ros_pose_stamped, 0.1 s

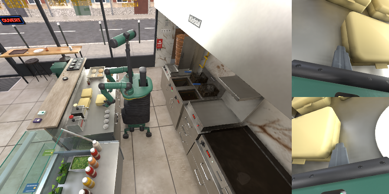R 489 -114 27, 68 36 -63, 28 -93 -23, 0. L 485 124 30, 71 -32 -63, -22 -95 24, 0. Base. Camera -66 1440 1435, -6 -72 -69, -100 8 0
right_pose: {position: {x: 0.4892, y: -0.1143, z: 0.0269}, orientation: {x: -0.900, y: -0.083, z: -0.395, w: 0.166}}
right_gripper: {position: 0.0000}
left_pose: {position: {x: 0.4846, y: 0.1240, z: 0.0297}, orientation: {x: 0.902, y: -0.051, z: 0.401, w: 0.154}}
left_gripper: {position: 0.0000}
base: {forward: 0.0000, left: 0.0000, turn_left: 0.000}

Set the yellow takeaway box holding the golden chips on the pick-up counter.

right_pose: {position: {x: 0.4889, y: -0.1099, z: 0.0273}, orientation: {x: -0.900, y: -0.083, z: -0.395, w: 0.165}}
left_pose: {position: {x: 0.4840, y: 0.1178, z: 0.0292}, orientation: {x: 0.902, y: -0.052, z: 0.401, w: 0.154}}
base: {forward: -0.0001, left: -0.0001, turn_left: 0.000}
